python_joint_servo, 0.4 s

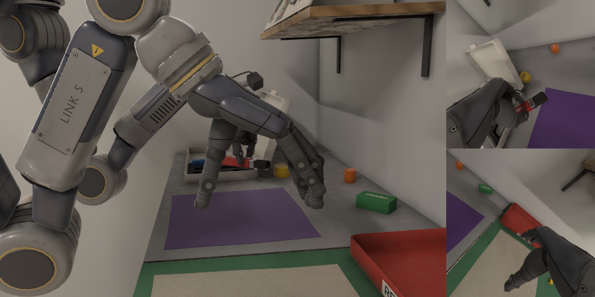R joints -32 30 28 122 -16 -110 -8, 449 -160 133, 0 0 -100, 100 0 0, 96, tips 15 -12 123, 21 106 124, 4 106 125, -13 107 122, -28 104 102. L joints -22 26 18 107 -38 -103 36, 483 246 76, 0 -1 -100, -64 -77 0, 9, tips 15 -29 124, 15 -61 125, 7 -45 63, -10 -43 56, -22 -42 51. Torso joints 549. Base. Camera 396 -544 274, 5 97 -22, 100 -6 -5
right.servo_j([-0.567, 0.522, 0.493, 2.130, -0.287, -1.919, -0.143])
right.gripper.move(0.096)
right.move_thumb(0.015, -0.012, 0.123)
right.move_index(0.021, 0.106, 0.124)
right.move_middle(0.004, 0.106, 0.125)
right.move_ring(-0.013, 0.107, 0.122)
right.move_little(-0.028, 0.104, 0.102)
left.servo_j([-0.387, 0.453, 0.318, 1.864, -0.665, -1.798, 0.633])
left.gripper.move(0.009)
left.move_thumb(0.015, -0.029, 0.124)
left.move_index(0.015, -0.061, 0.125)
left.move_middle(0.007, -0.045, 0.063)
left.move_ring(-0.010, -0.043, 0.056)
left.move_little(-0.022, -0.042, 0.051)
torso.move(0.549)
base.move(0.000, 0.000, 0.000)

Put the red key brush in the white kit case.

left.servo_j([-0.312, 0.450, 0.378, 1.875, -0.764, -1.842, 0.738])
left.gripper.move(0.000)
left.move_thumb(0.016, -0.044, 0.120)
left.move_index(0.017, -0.047, 0.121)
left.move_middle(0.007, -0.045, 0.064)
left.move_little(-0.021, -0.041, 0.051)
